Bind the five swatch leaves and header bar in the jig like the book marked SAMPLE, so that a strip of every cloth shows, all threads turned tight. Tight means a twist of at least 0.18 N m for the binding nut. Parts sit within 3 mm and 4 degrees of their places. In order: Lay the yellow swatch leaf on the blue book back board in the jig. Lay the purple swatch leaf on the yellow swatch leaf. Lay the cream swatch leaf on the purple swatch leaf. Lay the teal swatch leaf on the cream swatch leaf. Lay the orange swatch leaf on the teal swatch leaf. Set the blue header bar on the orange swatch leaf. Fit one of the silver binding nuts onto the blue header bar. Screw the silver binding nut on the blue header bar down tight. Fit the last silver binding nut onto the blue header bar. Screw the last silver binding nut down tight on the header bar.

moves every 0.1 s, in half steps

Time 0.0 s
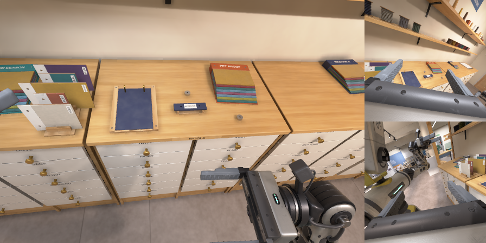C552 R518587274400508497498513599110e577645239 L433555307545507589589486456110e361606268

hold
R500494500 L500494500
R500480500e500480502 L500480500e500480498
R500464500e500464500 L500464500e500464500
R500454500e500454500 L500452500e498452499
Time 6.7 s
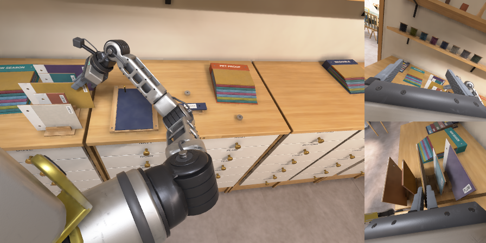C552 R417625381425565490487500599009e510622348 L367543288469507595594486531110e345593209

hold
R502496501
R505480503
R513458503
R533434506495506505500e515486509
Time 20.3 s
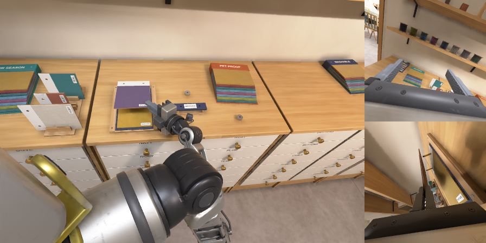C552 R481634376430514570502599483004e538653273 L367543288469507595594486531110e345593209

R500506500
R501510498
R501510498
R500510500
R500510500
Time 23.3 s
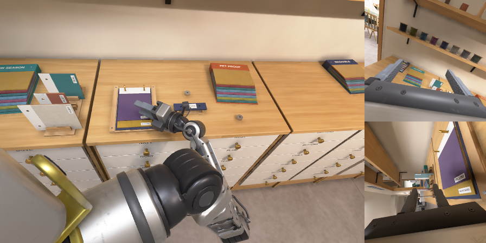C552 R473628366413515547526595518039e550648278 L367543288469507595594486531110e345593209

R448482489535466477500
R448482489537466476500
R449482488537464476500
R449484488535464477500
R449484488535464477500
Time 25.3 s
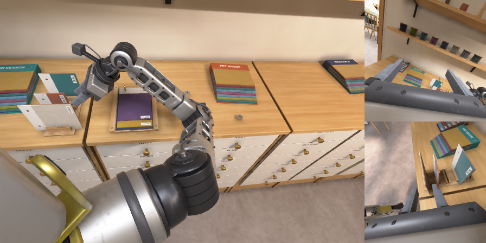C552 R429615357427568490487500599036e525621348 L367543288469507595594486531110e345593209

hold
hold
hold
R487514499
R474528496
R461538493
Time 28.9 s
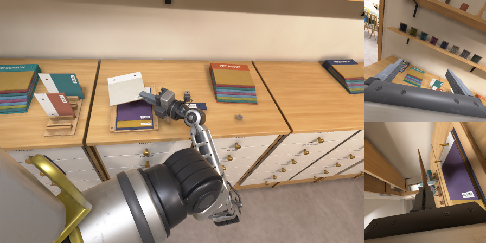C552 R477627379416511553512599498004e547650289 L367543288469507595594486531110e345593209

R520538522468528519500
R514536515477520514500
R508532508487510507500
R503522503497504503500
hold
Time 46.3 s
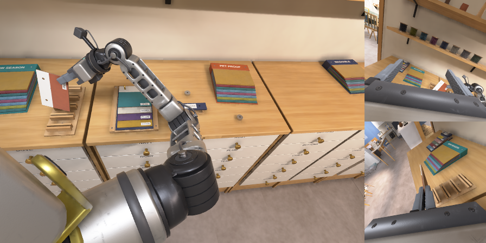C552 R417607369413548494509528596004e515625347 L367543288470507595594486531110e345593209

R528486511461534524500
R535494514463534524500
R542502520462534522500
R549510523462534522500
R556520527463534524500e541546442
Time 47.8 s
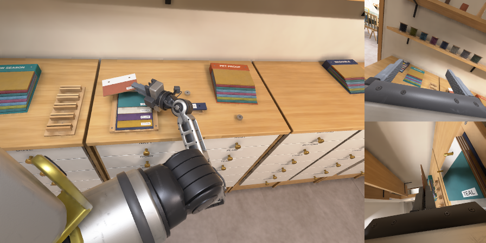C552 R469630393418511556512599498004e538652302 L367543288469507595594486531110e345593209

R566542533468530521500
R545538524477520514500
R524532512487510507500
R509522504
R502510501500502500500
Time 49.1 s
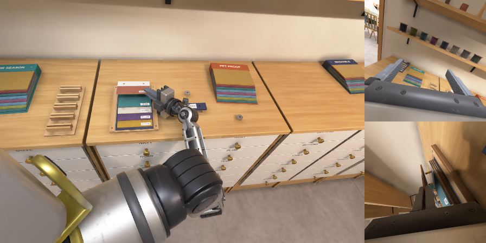C552 R478638397425513565502598483004e537654295 L367543288469507595594486531110e345593209

R502510500
R500512500
R500512500
R500510500491500498500
R500508502483500496500
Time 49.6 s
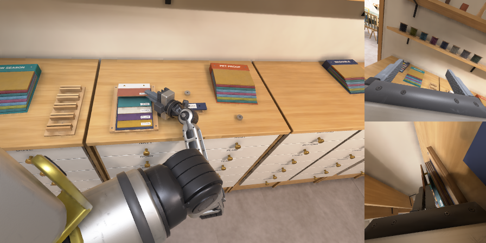C552 R478642397425515564502598480004e537654295 L367543288469507595594486531110e345593209

R499504502487500497500
hold
R500500500
hold
R500500500500500500512
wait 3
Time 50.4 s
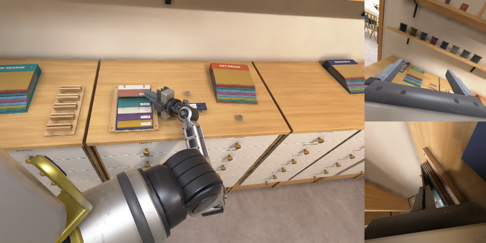C552 R478642397425519563504597474004e538653297 L367543288469507595594486531110e345593209

hold
hold
R503500497
R515500488
R528496479
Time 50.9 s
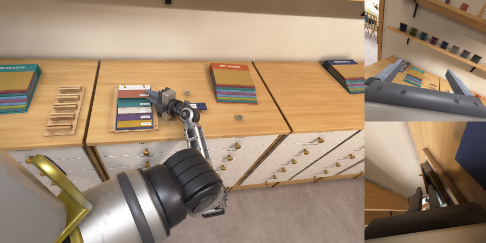C552 R480642396425519563504597474016e538653295 L367543288469507595594486531110e345593209

R534484473
R532472473504498499504
R529464482513488495500
R525462492524478488510
R524474498532470481500e526482528
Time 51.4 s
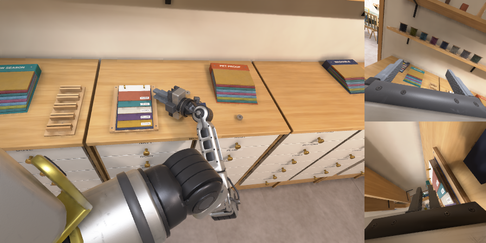C552 R488634391419517557512598487016e546650293 L367543288469507595594486531110e345593209

R524488498536466478516
R527494499538466480500
R527494499538466480511
R526496497538466480500
R526496497540466477506
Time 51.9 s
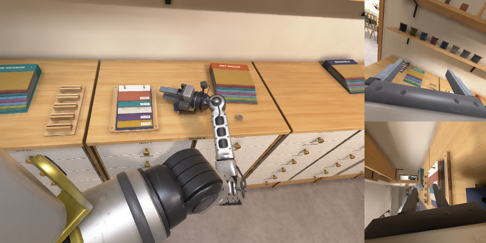C552 R495633390408518535529592528044e551645302 L367543288469507595594486531110e345593209

R528496497540466477500
R529496499538466480505
R529498499538466480500
R529500499538466478505
R531502500538466478500
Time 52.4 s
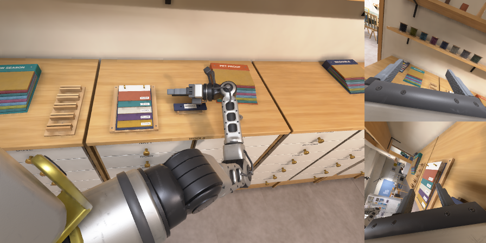C552 R503632390405528513530569566054e556638312 L367543288469507595594486531110e345593209

R535504499538466478503
R541508500538466478500
R546510503538466478500
R550514504538466480500
R555518505538466480503
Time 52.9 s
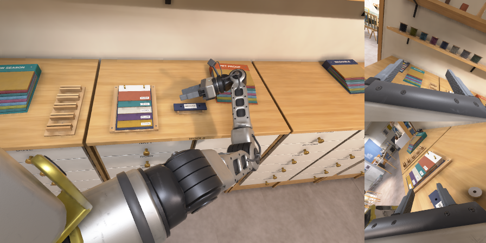C552 R515635390411545497515536592060e560628321 L367543288469507595594486531110e345593209

R559522505538466478500e528446520
R564524506538466478500e537434515
R566524506536468480500e530440513
R560522507530472482500e514460513
R543516506523480486500e508474508
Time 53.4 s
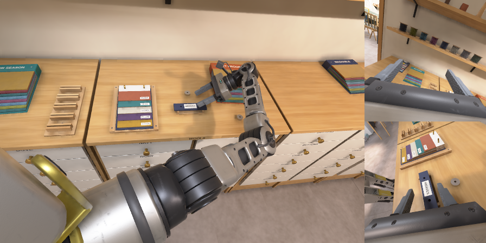C552 R531640392423563490491505599060e566614326 L367543288469507595594486531110e345593209

R526512504515486492500e507480504
R513506501507492496500e507484502
R504502501e506488499
R502500501502500500500
hold
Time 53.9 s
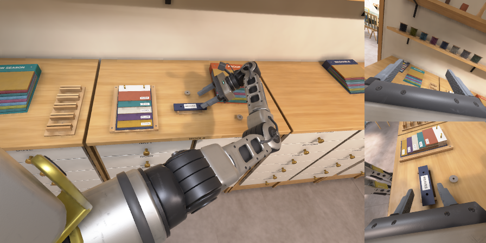C552 R534642392425565490486500599060e568610326 L367543288469507595594486531110e345593209

R500502500
hold
hold
hold
R487512497500500500494
R472526495500500498492
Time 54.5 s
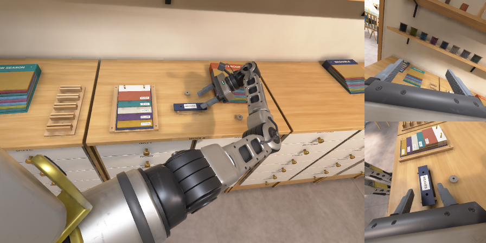C552 R533643392425565490486500599056e568611326 L367543288469507595594486531110e345593209

R461534493
R459536494
R470528495
R483516498500500502460
R494506500500500500460
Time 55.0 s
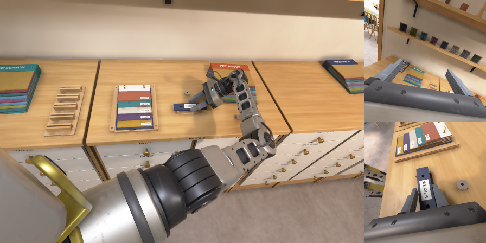C552 R524650391425565490486500599035e567616324 L367543288469507595594486531110e345593209

R498502499500500500490
R500502498500500500490
R500500500500500500490
R500484500
R492466502
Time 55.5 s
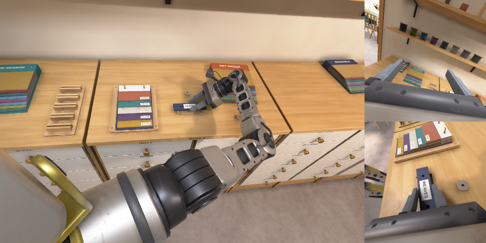C552 R524650390425565489486500599035e567616324 L367543288469507595594486531110e345593209

R465452509
R433450519
R404460527
R388474531
R380482533
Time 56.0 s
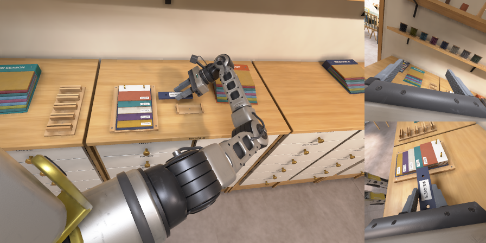C552 R505639396425566489486500599035e561615332 L367543288469507595594486531110e345593209

R381484535e423520553
R381488535e416518550
R381492535
R388496531
R402500527
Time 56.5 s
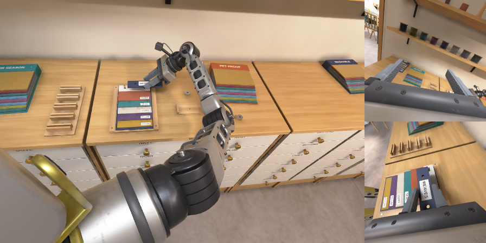C552 R473636405425566489486500599035e539618345 L367543288469507595594486531110e345593209

R435510519
R465518509
R488516503
R496510501
hold
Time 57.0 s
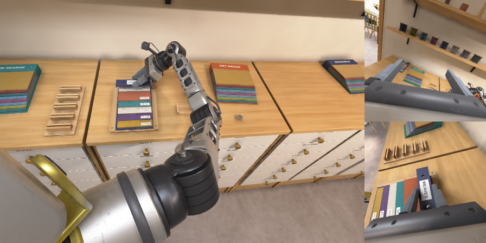C552 R464639408425565490486500599035e531618348 L367543288469507595594486531110e345593209

hold
hold
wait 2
R500502500
R502506501
R504510501500498502500
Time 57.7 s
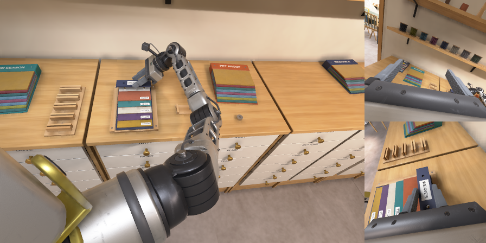C552 R464640408425565489486500599035e531618348 L367543288469507595594486531110e345593209

R502510500
R500510500
R500512500
R500514500
R500512500
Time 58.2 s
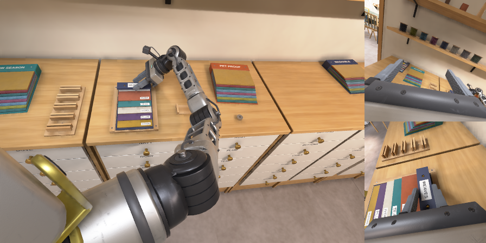C552 R464643408425565489485500599035e531619347 L367543288469507595594486531110e345593209

R500512500
R500508500
R500504500
hold
hold
R500500500500500500517
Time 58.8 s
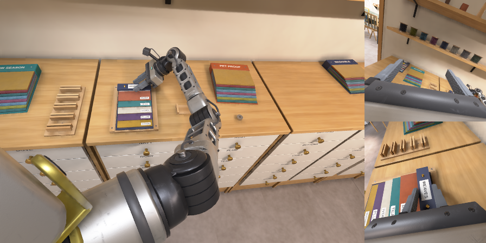C552 R464644408425565489485500599035e531620347 L367543288469507595594486531110e345593209

hold
hold
hold
R500496500
R502478500
R515462500505492495500
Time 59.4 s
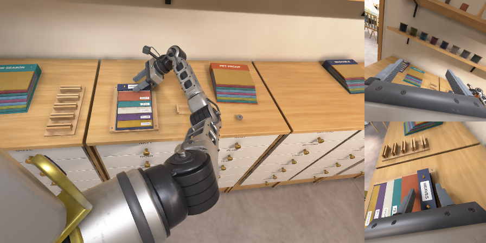C552 R465641408425565489485499599052e531619347 L367543288469507595594486531110e345593209

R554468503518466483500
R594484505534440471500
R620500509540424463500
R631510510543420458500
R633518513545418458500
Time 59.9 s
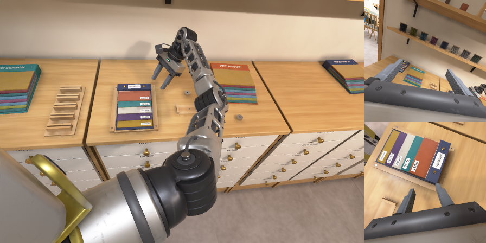C552 R492639409459589479430484569052e533605353 L367543288469507595594486531110e345593209

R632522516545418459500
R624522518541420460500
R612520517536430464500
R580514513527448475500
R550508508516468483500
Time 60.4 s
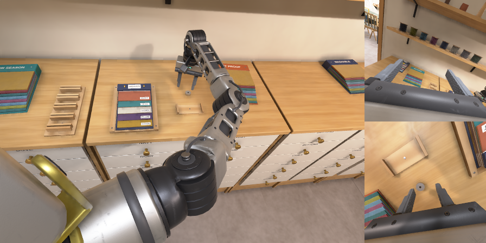C552 R520644413497600497401497513052e546601348 L367543288469507595594486531110e345593209

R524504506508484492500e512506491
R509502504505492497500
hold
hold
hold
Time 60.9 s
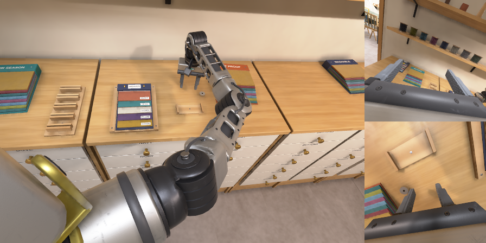C552 R522645414500600500400500507052e548602347 L367543288469507595594486531110e345593209

R500500500
R504500499
R516500500
R533500502
R554500503
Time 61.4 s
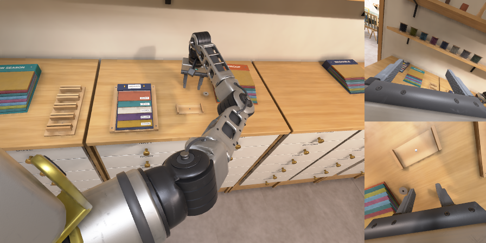C552 R527645414500600500400500507052e550601346 L367543288469507595594486531110e345593209

R563500503
R554500503
R535502501
R517502502
R506500500
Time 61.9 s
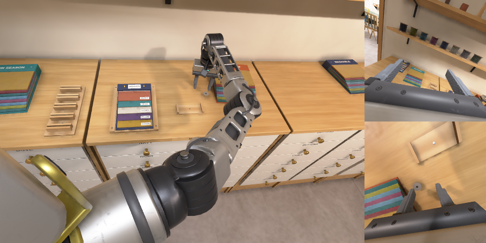C552 R537645414499600500400499507052e554599344 L367543288469507595594486531110e345593209

hold
hold
hold
R504500501500514500500
R508500500500530500500
R515500500500552500500
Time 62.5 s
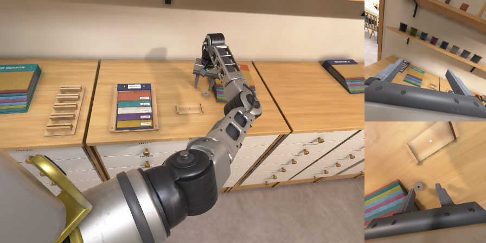C552 R538645414500600500402500518052e554599344 L367543288469507595594486531110e345593209

R519500501500570500500
R521500501500578500500
R518500499498574500500
R514500498498556500500
R508500500500534500500
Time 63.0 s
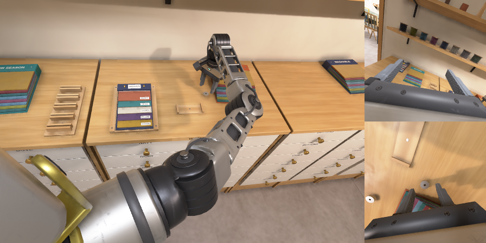C552 R543645414499600499430500572052e555599344 L367543288469507595594486531110e345593209

R504500501500518500500
R502500500500508500500
R500500500
hold
hold
R500514500500500500493
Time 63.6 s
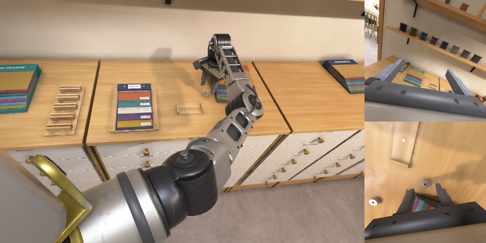C552 R544645414499600500437500577052e555599344 L367543288469507595594486531110e345593209

R500530500500500500492
R500542498
R500542498
R500530500
R500516500500500500460
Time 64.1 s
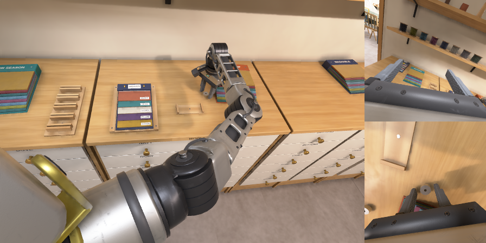C552 R544654414499600499437500577044e555602343 L367543288469507595594486531110e345593209

R500506500502500500460
R500504500500500500490
R500504500500500500490
R500502500500500498490
R498486500
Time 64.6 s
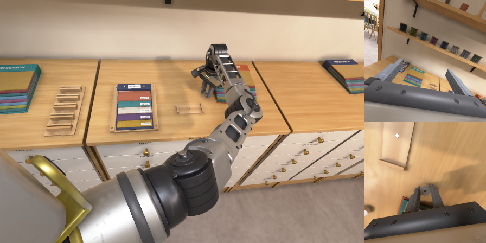C552 R544654414500600500437500577026e555602343 L367543288469507595594486531110e345593209

R492468500500496500500
R462454497500484500500
R426456492500470500500
R394466490500460500500
R382474489498454500500
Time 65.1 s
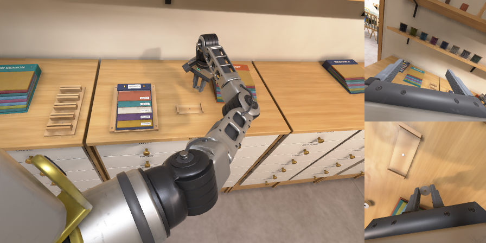C552 R530645413500600500423500564026e552601345 L367543288469507595594486531110e345593209

R377478488498452500500
R377476488500452502500e441514527
R377478488500452502500e435510527
R377478488500450500500e431498528
R377478488500450500500e431482528
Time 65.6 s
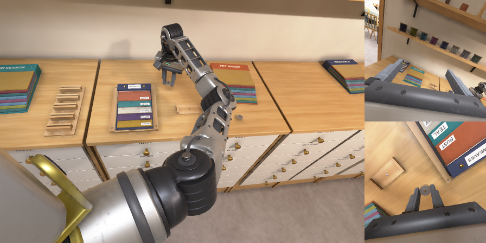C552 R497639410500600500403500523026e536602353 L367543288469507595594486531110e345593209

R377478488500452500500
R377478488500452502500e421474522
R377478488500452502500e416472517
R386478490500456502500e412474512
R401484490500462500500e415474507
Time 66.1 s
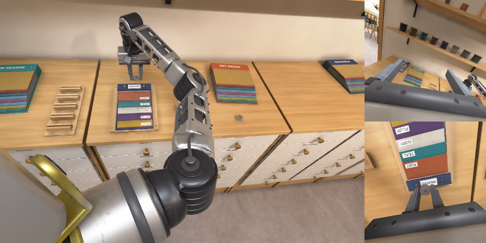C552 R464633407499600500402499479026e514596358 L367543288469507595594486531110e345593209

R433498495500474500500e442486500
R464512497500486500500
R487514499500494502500
R496508501
R498502500
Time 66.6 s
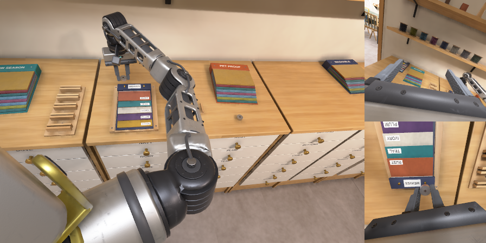C552 R454634406499600500406499466026e506594358 L367543288469507595594486531110e345593209

hold
hold
hold
hold
R502516500500500498500
R502532500
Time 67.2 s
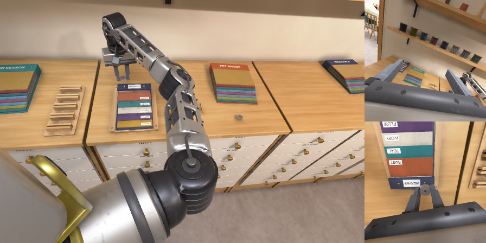C552 R454635406500600500406499467026e506595358 L367543288469507595594486531110e345593209

R500538502
R500530502
R500522500
R500514500502506500500
R500508500502546500500
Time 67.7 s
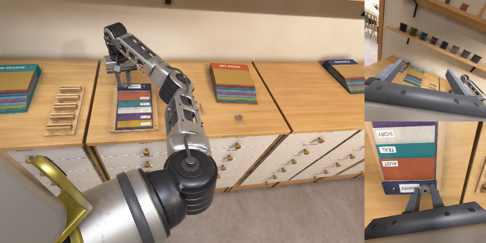C552 R454642407500600500405500468026e506598357 L367543288469507595594486531110e345593209

R500504500500588500500
R500504500500610500500
R500504500500616500500
R500504500500616500500e495516495
R500504500500616500500
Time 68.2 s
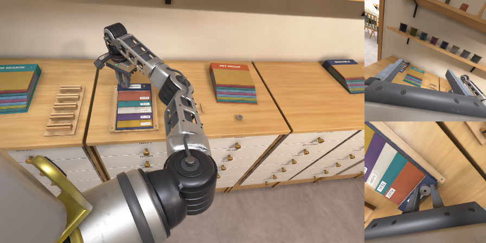C552 R454642407500600500418500557026e505600357 L367543288469507595594486531110e345593209

R500504500500616500500
R500504500500616500500
R500504500500616500500
R500504498500616500500
R500504498500616500500e495514495
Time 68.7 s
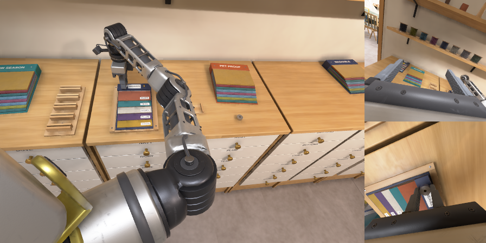C552 R454642406500600500509500600026e504602356 L367543288469507595594486531110e345593209

R500504498500614500500
R500504498500614500500
R500504498500616500500
R500504498500616500500
R500504500500616500500
